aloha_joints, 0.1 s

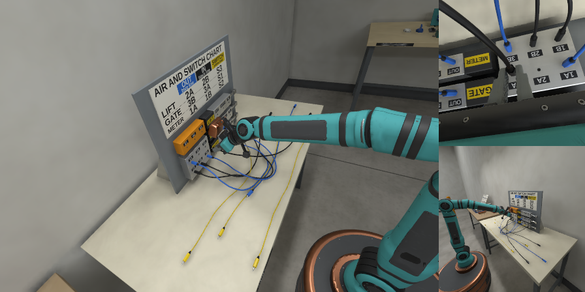R joints 21 -3 113 24 24 -30, 735 -217 139, 74 -11 -66, 15 99 0, 14. Camera 409 413 756, 34 -68 -65, -93 -34 -13
[0.362, -0.057, 1.979, 0.413, 0.416, -0.524, 0.12]

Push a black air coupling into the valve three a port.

[0.352, -0.014, 1.945, 0.378, 0.389, -0.478, 0.00]
